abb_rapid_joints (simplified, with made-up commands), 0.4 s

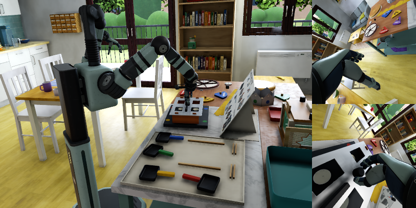R joints 136 20 0 98 -24 -24 -62, 532 -194 954, 0 0 -100, 52 86 0, 35, tips 13 15 104, 20 63 105, 5 63 105, -8 34 55. L joints 161 -7 -86 110 -78 -31 -15, 346 423 1201, 0 0 -100, -100 0 0, 81, tips 13 10 103, 18 -89 104, 3 -89 105, -11 -90 102. Torso joints 719. Base. Camera -368 -1379 1518, 46 81 -36, 86 -51 -5
T_ROB_R: MoveAbsJ [136.4,19.6,-0.4,98.0,-23.8,-23.9,-62.2], v10, fine, tool0;
T_ROB_R: g_MoveTo 35.4;
T_ROB_R: Set_thumb [12.7,15.1,104.4];
T_ROB_R: Set_index [20.4,63.2,104.9];
T_ROB_R: Set_middle [5.1,63.0,105.5];
T_ROB_R: Set_ring [-8.2,33.8,55.3];
T_ROB_L: MoveAbsJ [160.5,-7.2,-85.7,109.9,-77.9,-31.1,-14.7], v10, fine, tool0;
T_ROB_L: g_MoveTo 80.6;
T_ROB_L: Set_thumb [12.6,10.3,103.3];
T_ROB_L: Set_index [17.7,-89.0,104.3];
T_ROB_L: Set_middle [3.3,-89.5,105.3];
T_ROB_L: Set_ring [-10.5,-90.1,102.1];
Set_torso [718.7];
Set_base [0.0,0.0,0.0];

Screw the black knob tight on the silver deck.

T_ROB_R: MoveAbsJ [125.3,19.6,2.2,77.6,-38.1,-53.5,-79.9], v300, fine, tool0;
T_ROB_R: g_MoveTo 35.6;
T_ROB_R: Set_thumb [12.9,14.6,104.4];
T_ROB_R: Set_index [20.3,63.2,104.9];
T_ROB_R: Set_middle [5.1,63.1,105.4];
T_ROB_R: Set_ring [-8.2,33.8,55.4];
T_ROB_L: MoveAbsJ [160.6,-7.2,-85.8,110.0,-77.9,-31.2,-14.8], v10, fine, tool0;
Set_base [-0.1,-0.1,0.0];
